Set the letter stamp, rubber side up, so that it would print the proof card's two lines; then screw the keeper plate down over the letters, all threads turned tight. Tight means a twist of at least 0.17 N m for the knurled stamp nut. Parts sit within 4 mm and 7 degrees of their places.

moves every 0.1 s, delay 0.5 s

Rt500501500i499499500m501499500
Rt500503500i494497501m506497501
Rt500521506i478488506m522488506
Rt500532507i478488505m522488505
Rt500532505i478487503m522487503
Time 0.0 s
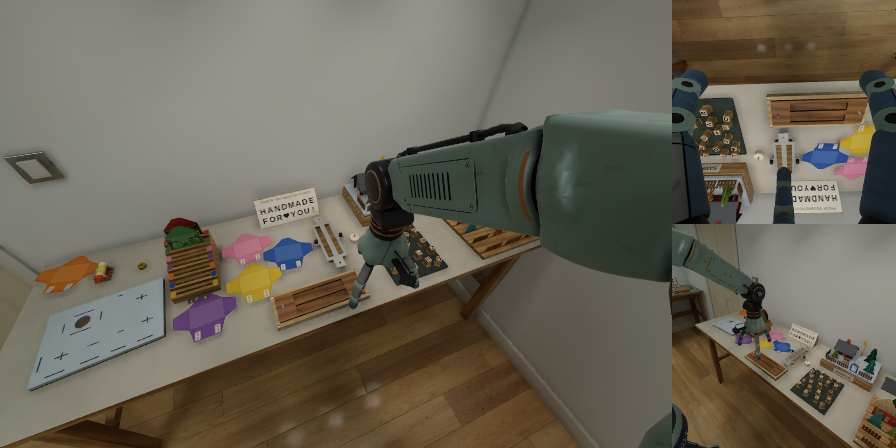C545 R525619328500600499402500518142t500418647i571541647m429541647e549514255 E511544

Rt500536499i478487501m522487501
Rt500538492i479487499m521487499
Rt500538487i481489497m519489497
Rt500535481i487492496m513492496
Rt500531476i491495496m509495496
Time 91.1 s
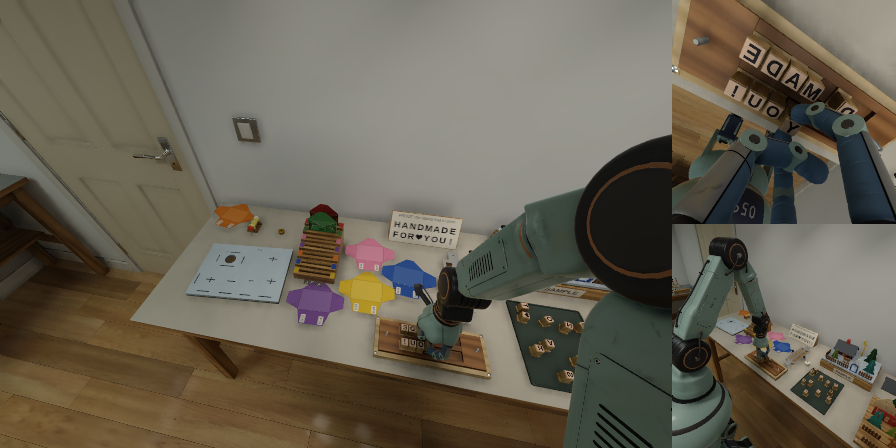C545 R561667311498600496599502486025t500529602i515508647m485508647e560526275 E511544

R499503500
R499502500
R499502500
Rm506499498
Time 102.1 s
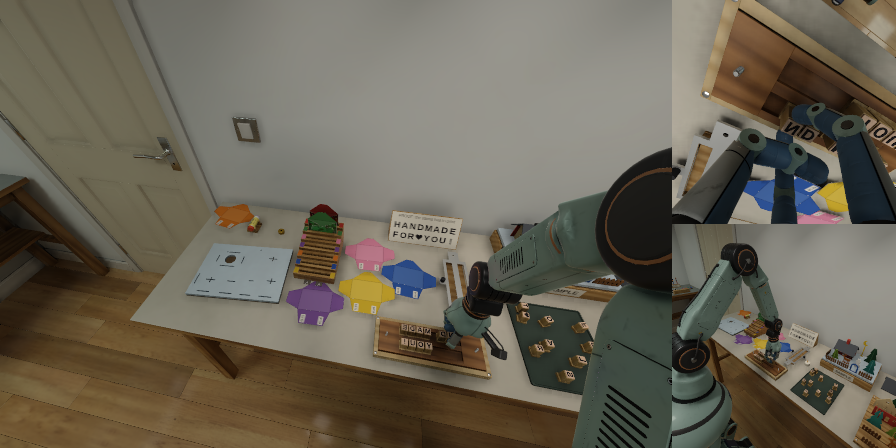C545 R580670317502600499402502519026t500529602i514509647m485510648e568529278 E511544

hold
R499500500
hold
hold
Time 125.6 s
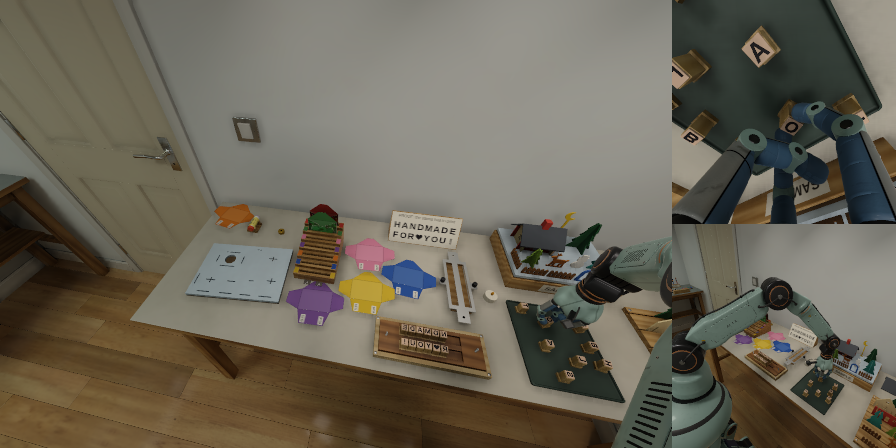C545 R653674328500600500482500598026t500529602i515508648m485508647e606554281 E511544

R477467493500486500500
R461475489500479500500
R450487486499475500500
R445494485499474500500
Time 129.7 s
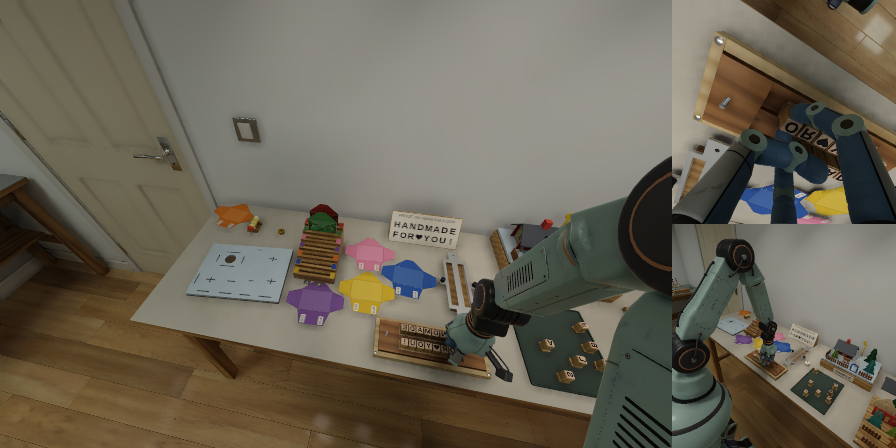C545 R579670307501600501402501519026t500529602i515508647m485508648e568526274 E511544

Ri501501499
hold
hold
hold
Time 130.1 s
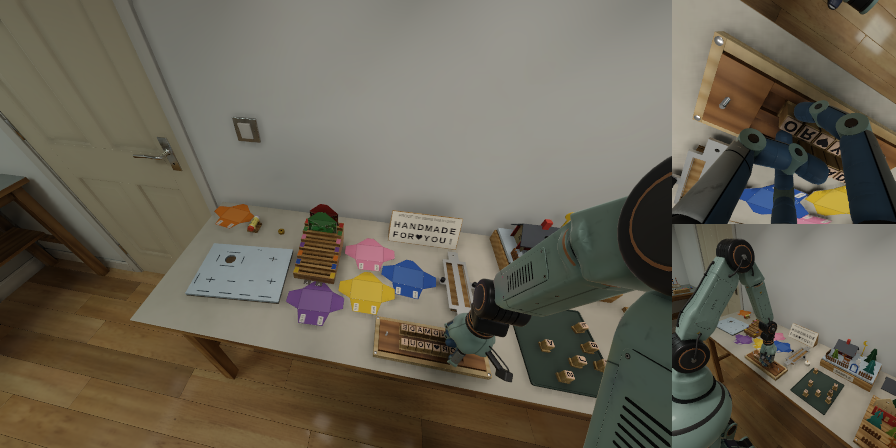C545 R579670307501600501402501519031t500529602i519510647m482511648e569526274 E511544

hold
hold
R504488500500503500500
R511478502500506500500
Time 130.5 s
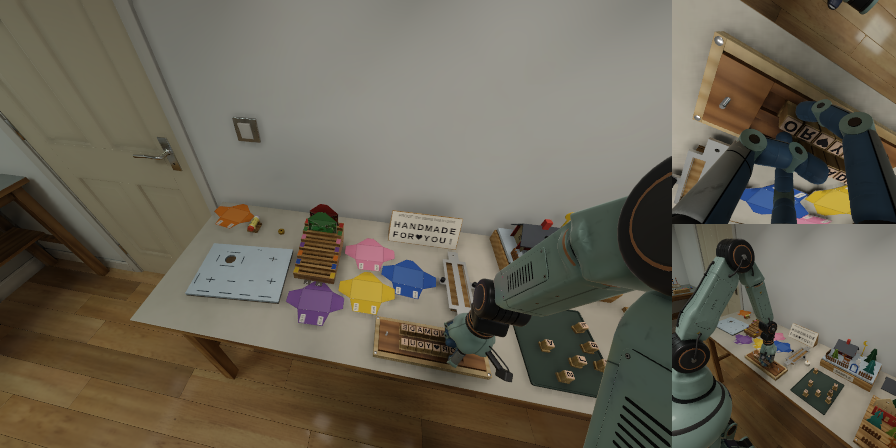C545 R579670307501600501402501519033t500529602i520511646m481511647e569526274 E511544

R530480505501513500500
R548488508500519500500
R560493511500523501500
R563497512500523500500
R564499511500523500500
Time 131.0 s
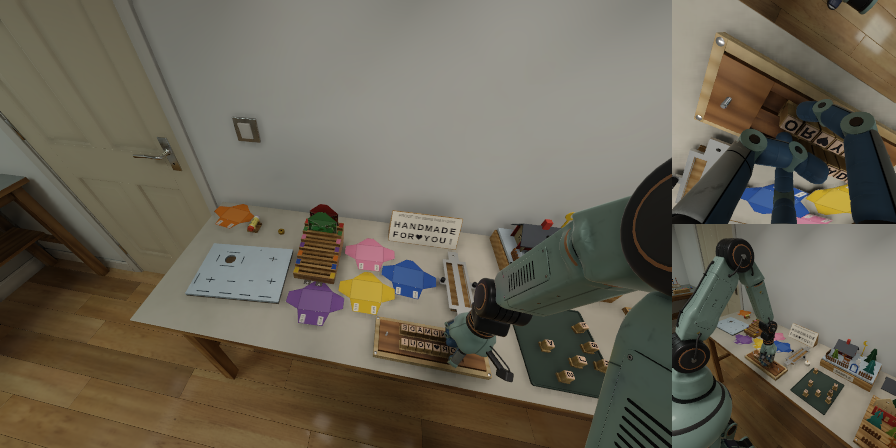C545 R580666307501600501402501522033t500529602i520511646m480511647e569524270 E511544

R565499511500523500500
R565499511500523499500
R564500511500522499500
R564501511500522499500
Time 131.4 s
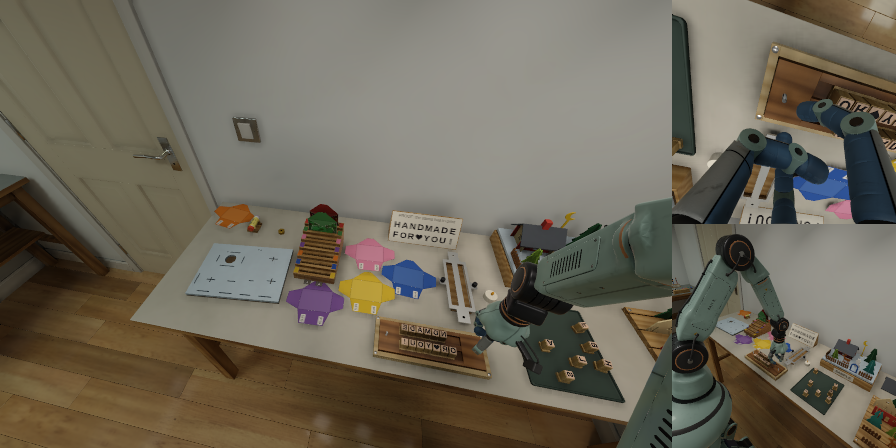C545 R601661311500600501413499549033t500529602i520511646m480511647e579526270 E511544

R564501511500523500500
R564502511500523500500
R563504511500523499500
R556507510500521499500
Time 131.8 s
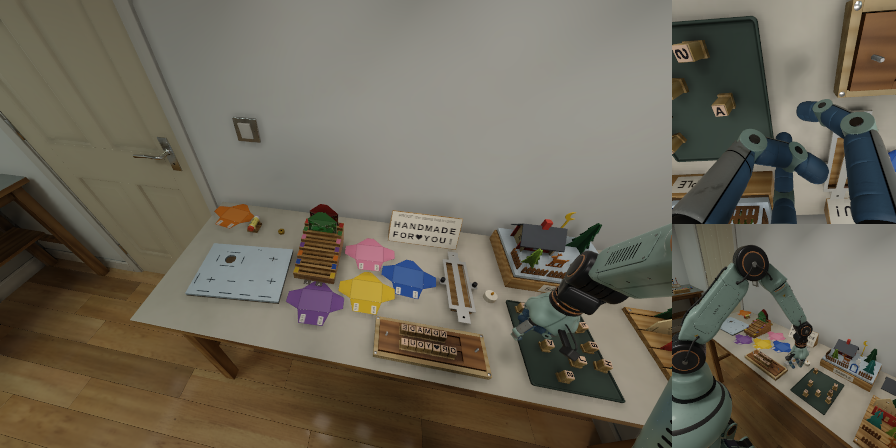C545 R629661316500600500434500575033t500529602i520511646m480511647e592534273 E511544

R547511509500519499500
R530515506500513499500
R514516503501507499500
R504510502501503499500
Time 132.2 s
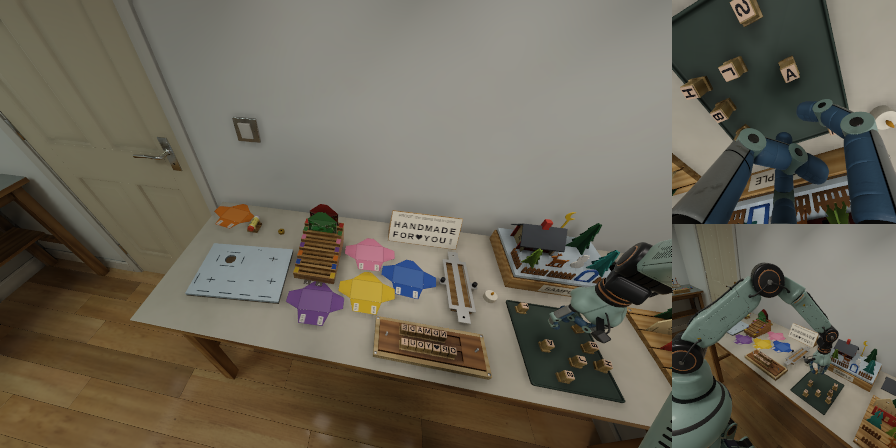C545 R657662321499600500464500593033t500529602i520511646m480511647e607547275 E511544

hold
hold
hold
R500505499
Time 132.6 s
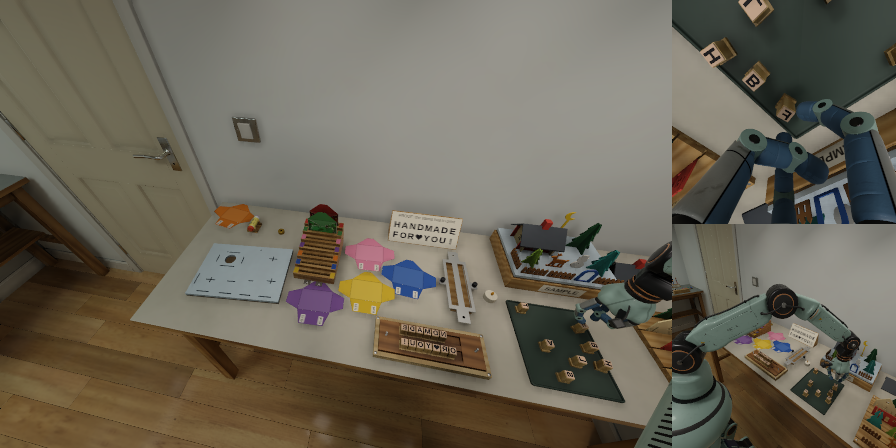C545 R674667324499600499487501599033t500529602i520511646m480511647e616560277 E511544

R500509497
R500511498
R500510500
R500508500
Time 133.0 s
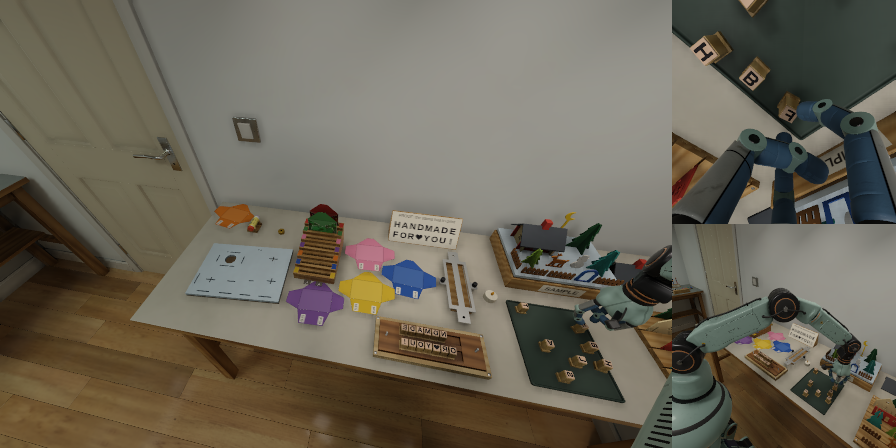C545 R675669324500600500489500599033t500529602i520511646m480511647e616561277 E511544

R500504500
hold
R500501500
hold
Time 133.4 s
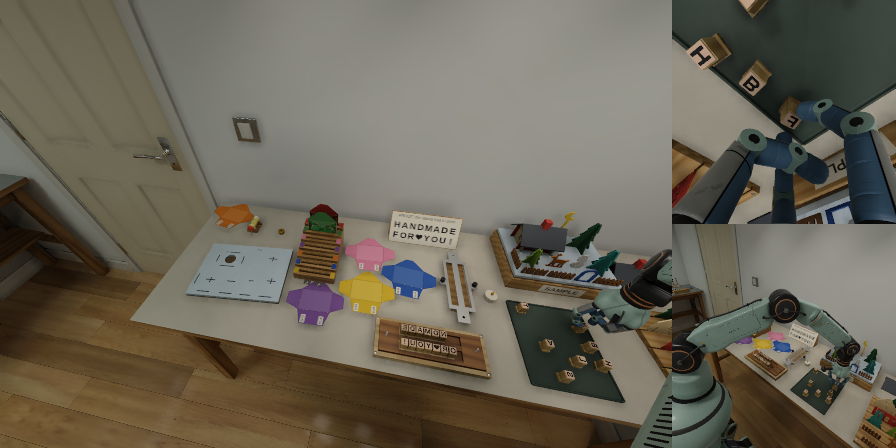C545 R675672323500600500489500599033t500529602i520511646m480511647e617563278 E511544

hold
Ri497499501m503499501
hold
hold
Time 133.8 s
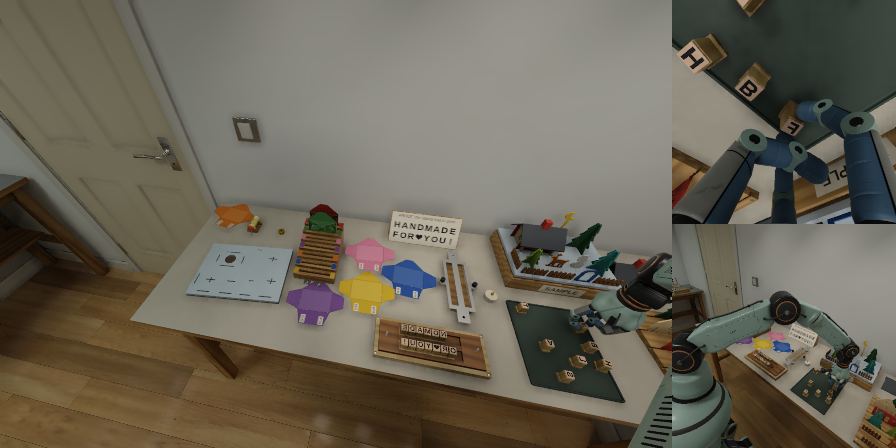C545 R675674323500600500489500599033t500529602i520511646m480511647e617563278 E511544

Ri497498500m504498499
Ri496498500m504497499
Ri496498499
Ri495498499m504497499
Ri494498498m505498498
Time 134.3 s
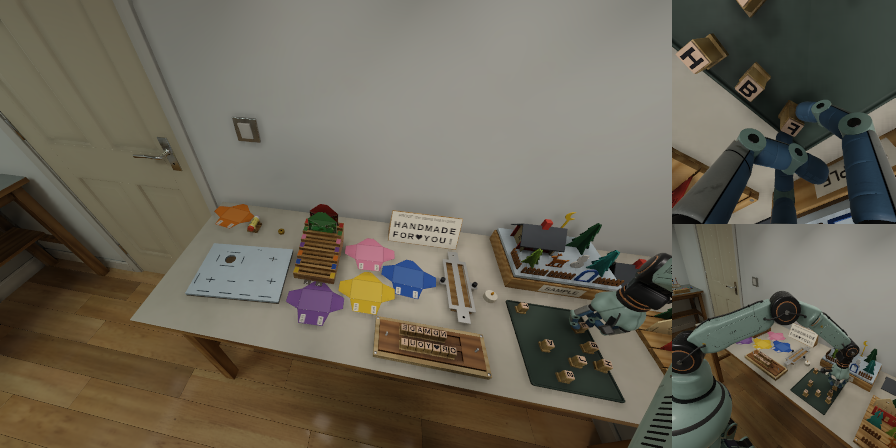C545 R675674323500600500489500599031t500529602i518510647m482511648e617563278 E511544

Rm506498498
Ri494498497m507499497
Rm508500497
Ri493500497m508501497
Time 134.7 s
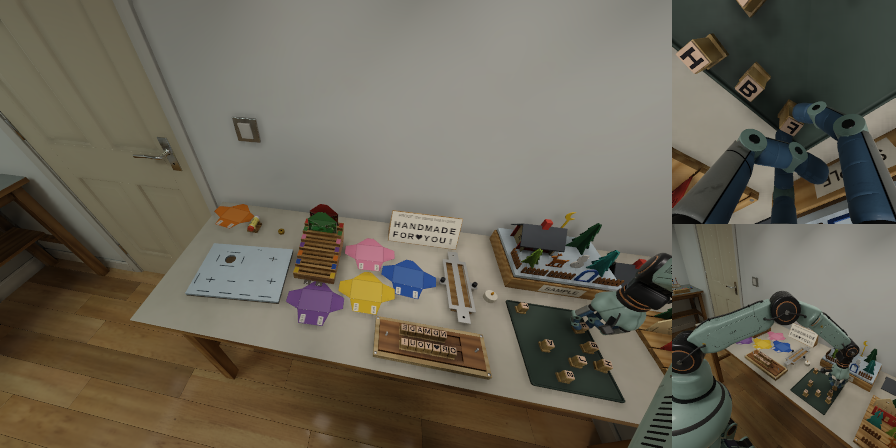C545 R675674323500600500489500599027t500529602i516509647m484508648e617563278 E511544

R499498500
R499487500
R498475499500502500500
R486468497500511500500
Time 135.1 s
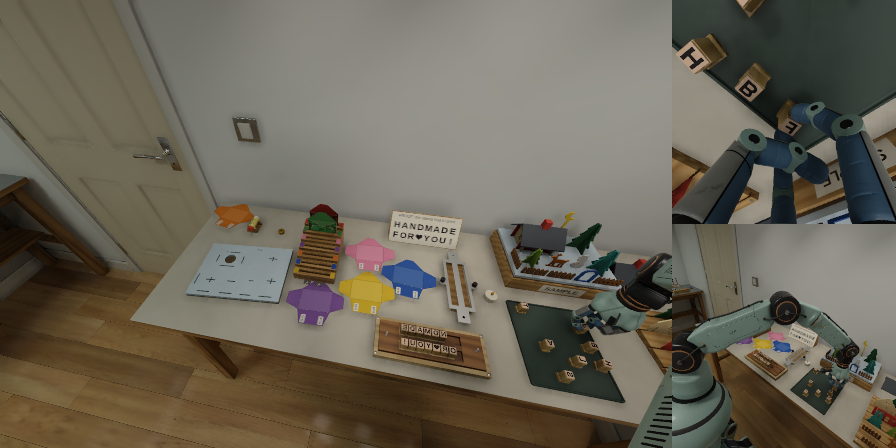C545 R675674323500600500489500599025t500529602i515507647m485507647e617563278 E511544

R471468495500521501500
R456476493499528501500
R445487490499532501500
R440494489499533501500
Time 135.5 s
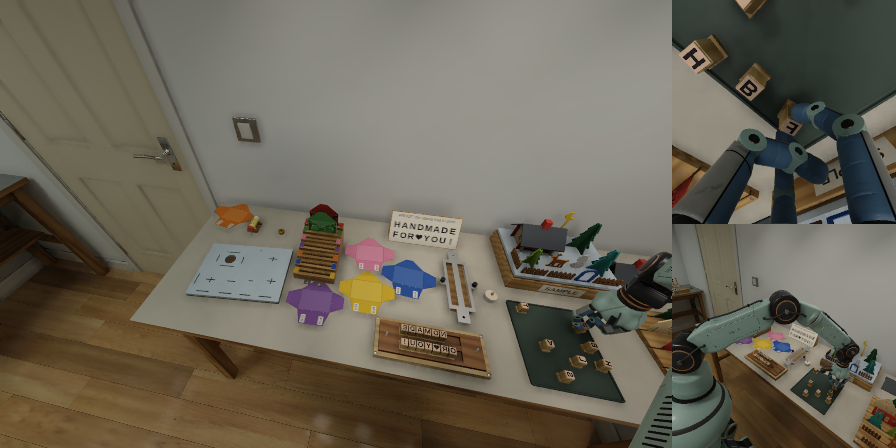C545 R675670323500600500489500599026t500529602i515508647m485509647e616560277 E511544

R440497489499532501500
R440499489499530501500
R439500490499530501500
R439500490499531501500
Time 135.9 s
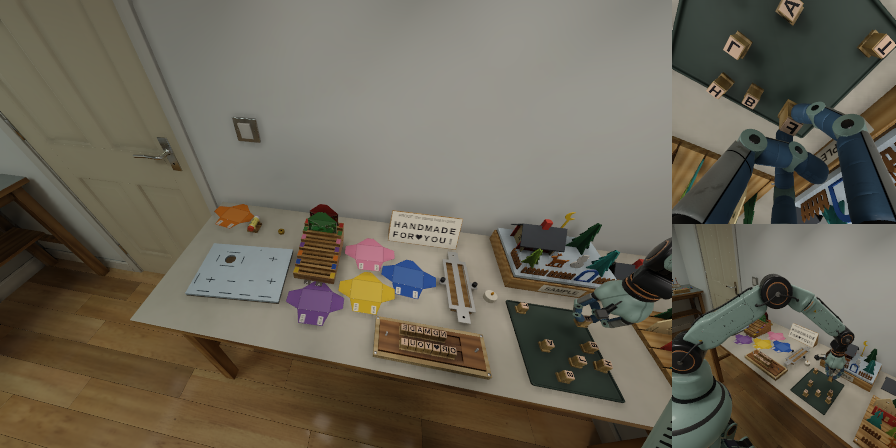C545 R660659321500600500522500598026t500529602i515508647m485509647e604543274 E511544

R440500489499531501500
R440501489499531501500
R440501490499531501500
R441502490499532500500
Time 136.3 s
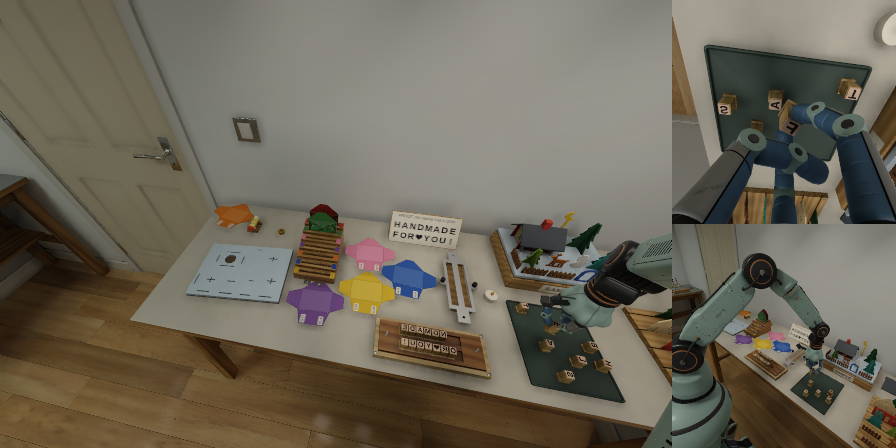C545 R634658316500600499564501577026t500529602i515508647m485509647e590532271 E511544

R442504490499533500500
R452508492499530501500
R464513494499526501500
R481517497500516501500
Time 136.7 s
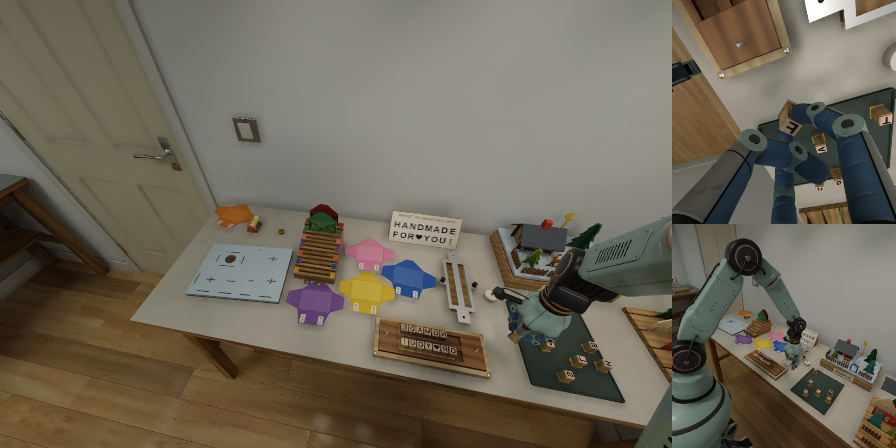C545 R608658311499600498592502540026t500529602i515508647m485509647e578524268 E511544

R494518499
R500512500
R501504500500500500500
hold
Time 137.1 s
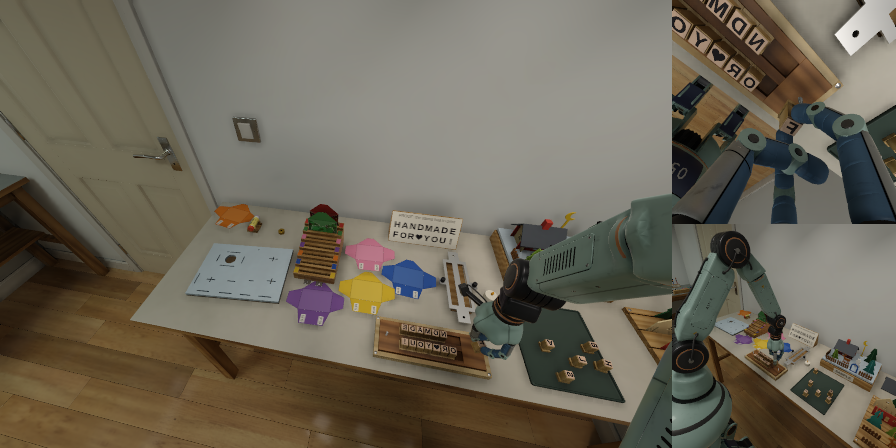C545 R585660307499600497600501496026t500529602i515508647m485509647e570522269 E511544

R500499500
hold
hold
R498501502499503500500
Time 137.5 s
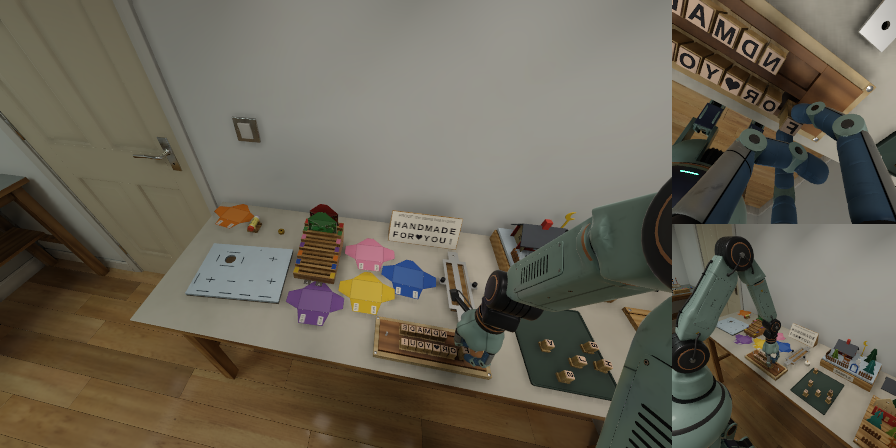C545 R582666307498600497599502486026t500529602i515508647m485509647e570525272 E511544

R495502503498506500500
R496502503498505500500
R499502501
R500503499
